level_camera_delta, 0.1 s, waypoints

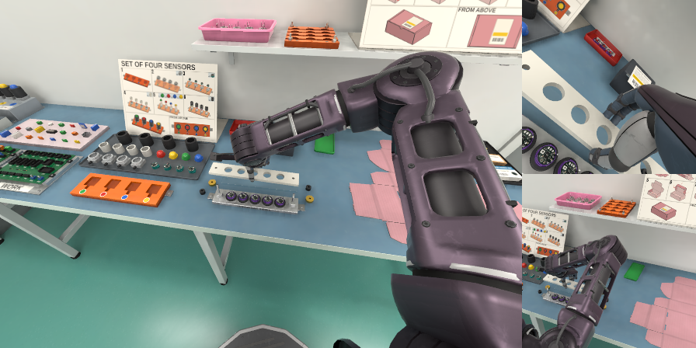R -22 417 408, 0 100 1, 15 -1 99, 38, tips 12 15 104, 19 66 105, 5 66 105, -8 34 48, -18 34 44. Base. Head -12 46. Camera 523, 0 72 69, 100 0 0

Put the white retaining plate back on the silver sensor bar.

R503512472499501499486t502527492i499485497m500487497r499501499l500500500 B500500500 E503501
